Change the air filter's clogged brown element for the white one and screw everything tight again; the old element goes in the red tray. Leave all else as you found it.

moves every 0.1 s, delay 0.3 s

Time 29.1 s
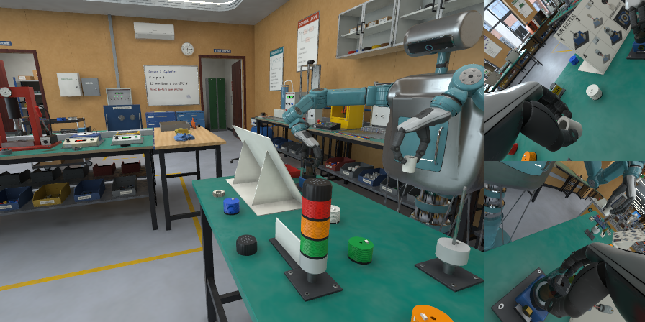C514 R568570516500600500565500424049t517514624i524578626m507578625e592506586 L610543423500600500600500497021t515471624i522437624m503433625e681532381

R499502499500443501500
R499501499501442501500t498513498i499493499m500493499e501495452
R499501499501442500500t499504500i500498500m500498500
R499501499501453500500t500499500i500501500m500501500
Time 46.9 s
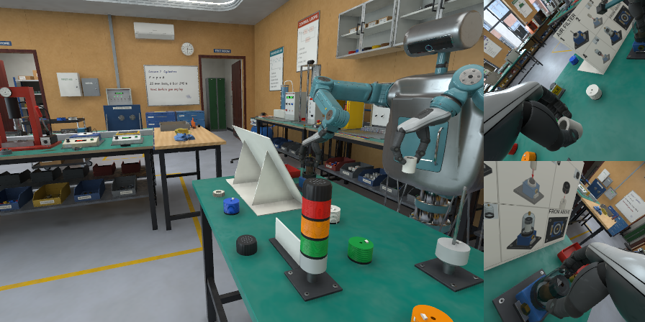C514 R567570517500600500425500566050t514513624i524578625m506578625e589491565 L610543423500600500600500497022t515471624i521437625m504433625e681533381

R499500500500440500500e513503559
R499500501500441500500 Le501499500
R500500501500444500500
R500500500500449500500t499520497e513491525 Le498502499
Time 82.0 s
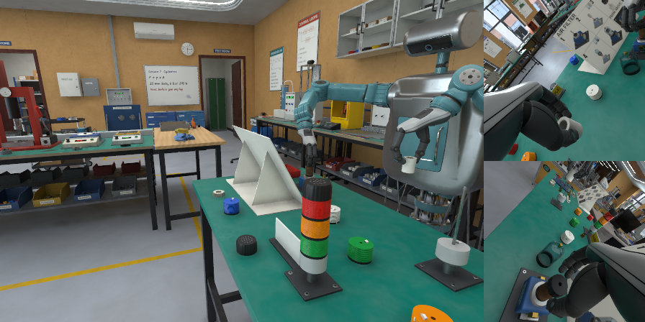C514 R567568516500600501483501401048t515515624i524578625m507578625e599491599 L610543423500600500600500497022t515472624i520436625m504433625e681532381

R500500500500527500500e501521509
R499500500500529500500e499525505
R499499500500540500500e496529498
R500501500500553500500
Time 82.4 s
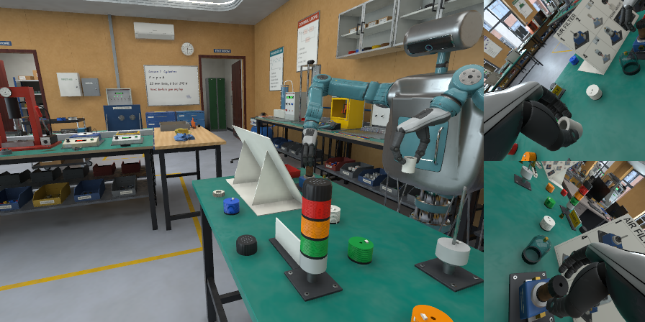C514 R568568516500600501447501415048t515515624i524578625m507578625e599492601 L610543423500600500600500497022t515472624i521436625m504433625e681533381

R499499499499561501500 Lt500491498
R499499499500562502500 Li500503499m500505498
R500500499501562501500e482503444 Li500504499
R500500500501562500500
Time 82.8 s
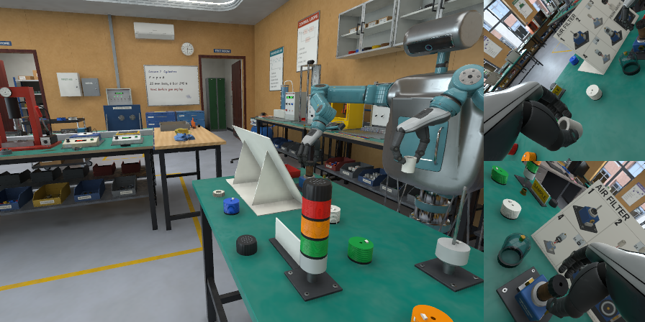C514 R567568517501600500407501464048t515515624i524578625m507578625e595501595 L610543423500600500600500497022t515472624i521436625m504433625e681532381

R501500500501562500500e491494443
R502501500501562499500t500502500i500498500m500498500e496479443 Lt500490497
R500499500502562500500t500508500i500493500m500492500e501469446
R500498500501559500500t500512500i500489500m500488500e504475454
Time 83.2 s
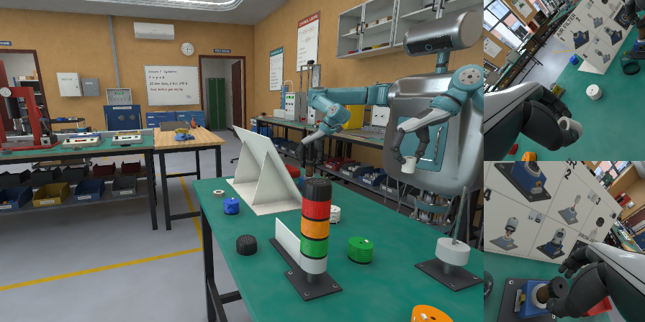C514 R567568516500600499413501550048t515515624i524578625m507578625e589503573 L610543423500600500600500497022t515471624i521437625m504433625e681532381

R500498499501540500500t500508500i500492500m500492500e504486471
R500499499500517500500i499499500m500499500
R500499500t502508498i499499499m500498498
Rt503515496i499495498m499494497
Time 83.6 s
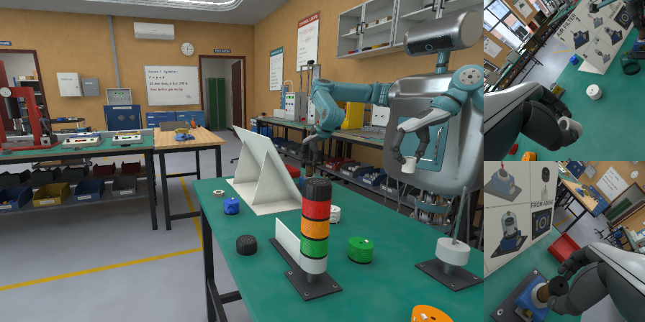C514 R567568516500600500480500598032t514523624i524570625m507570625e589493555 L610543423500600500600500497021t515471624i521436625m504433625e681532381

hold
R499500501500488500500t502515496i499492499m499492498
R499499501500465500500m500492498e500488514
R499499501500447500500
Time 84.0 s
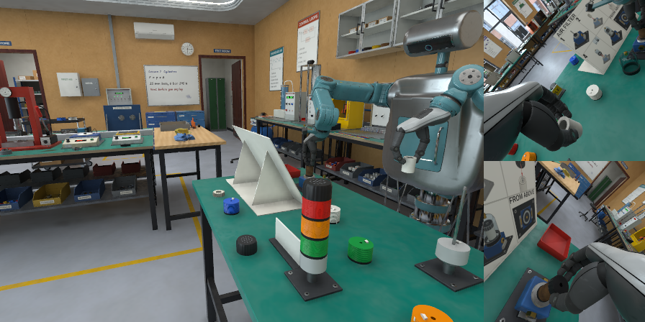C514 R567568516500600500487500599030t514525624i524569625m506570624e589493554 L610543423500600500600500497021t515471624i521436625m504433625e681532381

R499499501500439500500e502480531
R499499500500438500500t501516496m500494498
R499499500500437500500
R499500500500437500500e507502559
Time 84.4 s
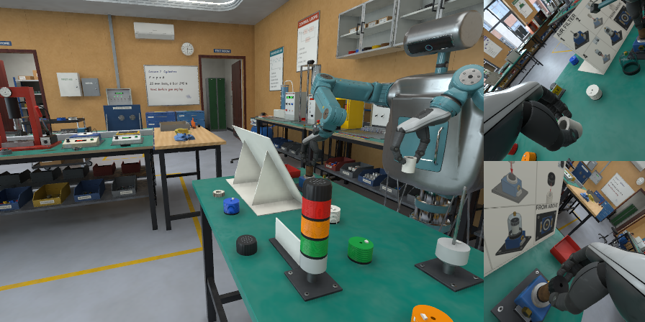C514 R567568516500600500438500579029t515524624i523568625m506568625e590487563 L610543423500600500600500497021t515471624i521436625m504433625e681532381

R500500500500437500500e511512566
R499499501500440500500
R499499501499443500500
R499500500499448500500
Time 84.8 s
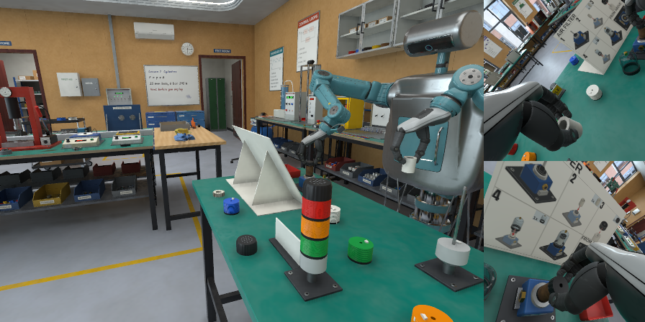C514 R567568516500600500400500501029t515524624i523567625m506568624e593487585 L610543423500600500600500497021t515471624i521436625m504433625e681532381

R499500500499459500500t498516496i500494498
R499499500499470500500e504486502 Le500500499
R499500500500475500500
R499500500500477500500
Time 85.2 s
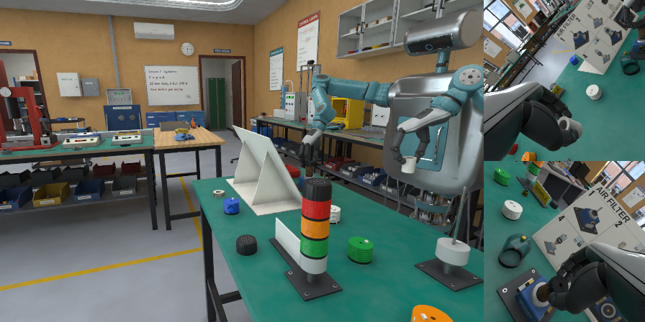C514 R568568516501600501428501430029t516524624i523568625m506568624e599487598 L610543423500600500600500497021t515471624i521436625m504433625e681532381

R498499500500477501500e499501498
R498499500500475501500e498521509
R498499500499472500500
R498499500499470500500
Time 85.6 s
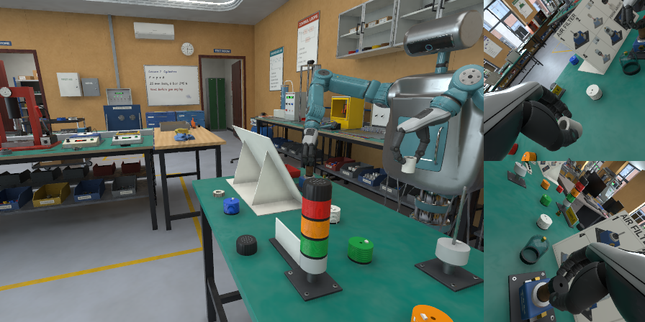C514 R568568516501600501457501410029t515524624i524568625m506568624e599483596 L610543423500600500600500497021t515471624i521436625m504433625e681532381

R498499500499469500500
R498499500500463500500
R498499499500453500500e487519473
R498500499499444500500
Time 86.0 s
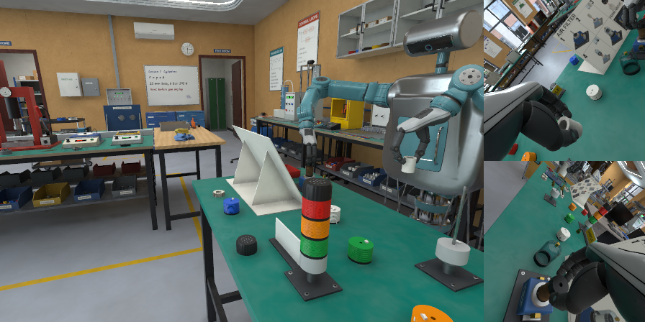C514 R568568517500600501496501400029t515525624i524568625m506569625e598495598 L610543423500600500600500497021t515471624i521436625m504433625e681532381

R499499499499439500500e483512448
R499499499500437500500
R499499499500437500500e491504439
R500499499500438500500
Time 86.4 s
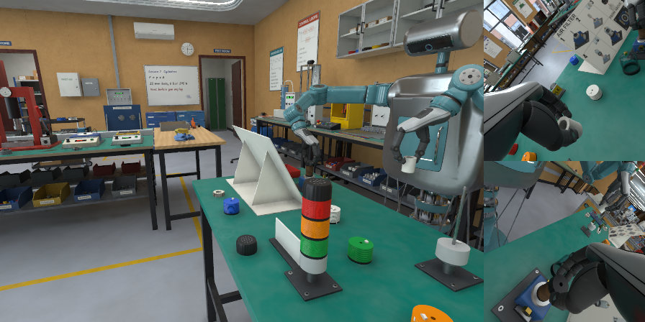C514 R567568517500600500561500421028t515525624i524569625m506569625e591502584 L610543423500600500600500497021t515471624i521436625m504433625e681532381

R500499499501438500500e500499446
R500499499501437500500
R500498499501437500500e504492467
R500497499501449500500
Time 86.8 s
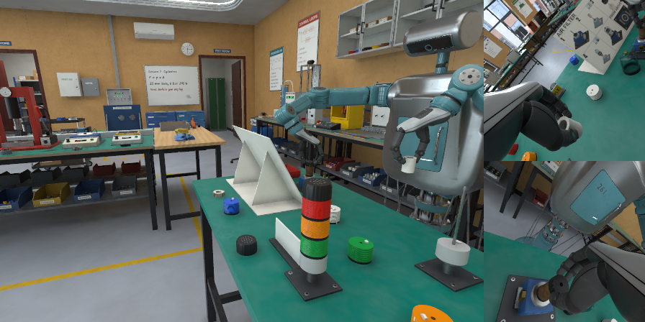C514 R567568517500600499600500498029t515526624i524569625m506569625e588504561 L610543423500600499600500497021t515471624i521436625m504433625e681532381

R500496499501472500500
R500497500500491500500
L500500500
R500499500
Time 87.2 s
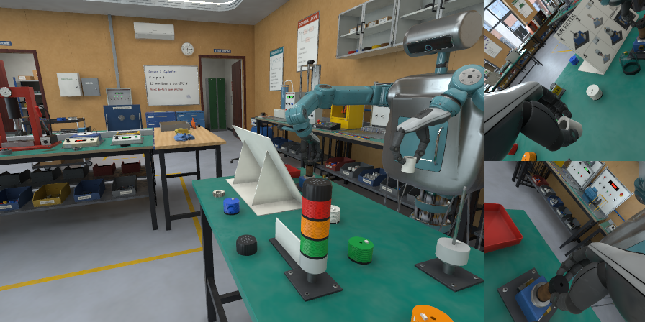C514 R567567516500600500573500569028t514526624i524569625m506570625e589501552 L610543423500600500600500497021t515471624i521436625m504433625e681532381

hold
hold
R500498500
R501494503500504500500
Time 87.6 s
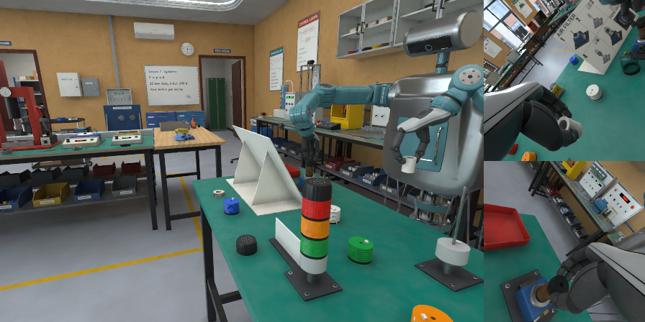C514 R567566516500600500570500571028t514526624i524569625m506570625e589500552 L610543423500600500600500497021t515471624i521436625m504433625e681532381

R507489518500522500500e497492529
R513487536500542500500e497489558
R517491549500553500500 Lt499491498
R520498553500555499500
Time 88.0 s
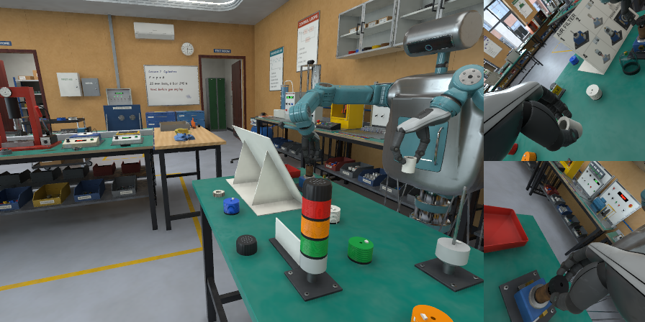C514 R568564519500600500579500562028t514526624i524569625m506570625e588499557 L610543423500600500600500497021t515471624i521436625m504433625e681532381

R520509551500555499500e522504587
R518521546500556499500e531509581
R513537530500556499500e531515563
R506550515499555499500e528519546
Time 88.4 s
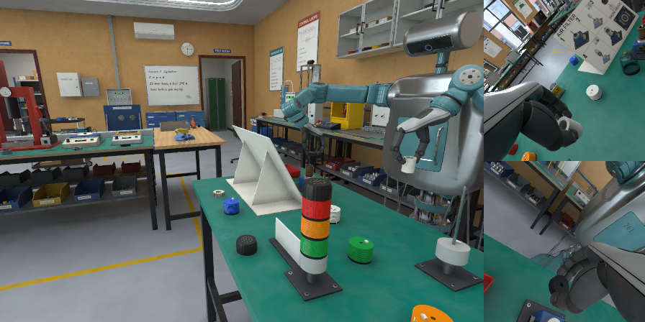C514 R577563539499600500599501490028t514526624i524569625m506570625e594498591 L610543423500600500600500497022t515471624i521437625m504433625e681532381

R502556505499553499500e522519531
R500554502500548500500
R500541501500530500500
R500526500
